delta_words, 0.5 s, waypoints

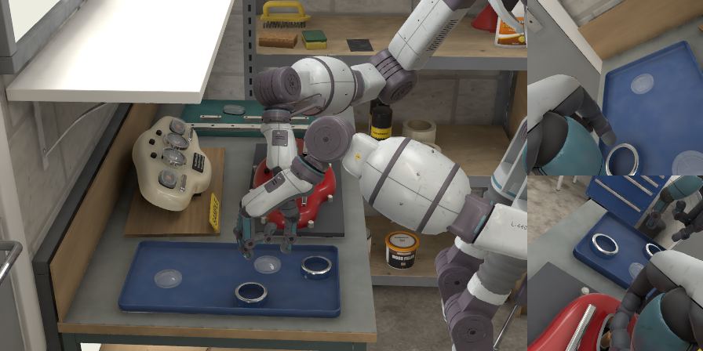R 41 870 1489, 1 100 0, -6 0 -100, 0, tips 23 49 132, 29 62 134, 9 56 79. L 0 824 1230, 1 100 -1, 96 -1 28, 33, tips 21 -21 153, 22 -94 155, 8 -54 93. Base. Camera 925, 0 48 88, 100 1 0

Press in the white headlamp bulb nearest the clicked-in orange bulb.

R left 11 up 15 away 4 tipaway 0t504517491i503487491m500500500 L up 1 close 1t500500500i500500500m500500500 B500500500
